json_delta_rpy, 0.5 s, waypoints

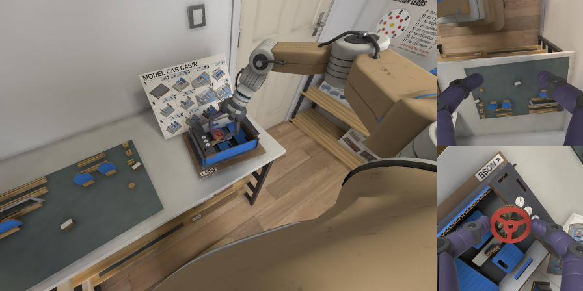R 463 -277 157, 8 47 -88, 74 56 37, 41, tips 0 -28 146, 0 29 146. L 179 297 503, 0 1 -100, 4 100 1, 60, tips 0 39 146, 0 -38 146. Base. Head -31 52. Camera 80 -40 649, 53 -32 -78, -52 -85 0

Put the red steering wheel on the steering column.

{"right": {"position": {"x": -2.2, "y": -36.3, "z": -4.4}, "rotation": {"roll": 16.9, "pitch": 24.3, "yaw": -26.7}, "grip": 0.21, "thumb": {"thumb_x": 0.0, "thumb_y": 6.5, "thumb_z": -1.4}, "index": {"index_x": 0.0, "index_y": -10.0, "index_z": -2.3}}, "left": {"position": {"x": -0.2, "y": -0.4, "z": 0.1}, "grip": 0.48, "thumb": {"thumb_x": 0.0, "thumb_y": 0.2, "thumb_z": 0.0}, "index": {"index_x": 0.0, "index_y": -0.3, "index_z": 0.0}}, "base": {"forward": 0.0, "left": -0.1, "turn_left": 0.0}}
